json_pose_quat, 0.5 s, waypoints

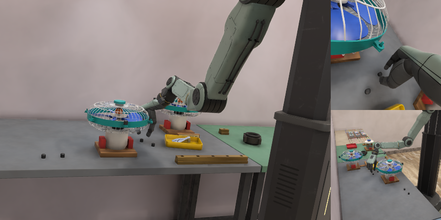R 671 -255 48, 0 -1 -100, 98 21 0, 16, tips 20 32 149, 21 81 150, 8 52 89, -13 48 80. Base. Camera -369 885 466, 62 -76 -20, -75 -65 12
{"arm": {"position": [0.671, -0.255, 0.048], "rotation": [0.002, 0.629, 0.778, -0.002], "gripper": 0.016, "thumb": [0.020, 0.032, 0.149], "index": [0.021, 0.081, 0.150], "middle": [0.008, 0.052, 0.089], "ring": [-0.013, 0.048, 0.080]}, "base": [0.000, 0.000, 0.000]}

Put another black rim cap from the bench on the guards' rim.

{"arm": {"position": [0.675, -0.251, 0.020], "gripper": 0.009, "thumb": [0.020, 0.037, 0.149], "index": [0.021, 0.077, 0.150], "middle": [0.007, 0.053, 0.089], "ring": [-0.013, 0.048, 0.079]}, "base": [0.000, 0.000, -0.001]}
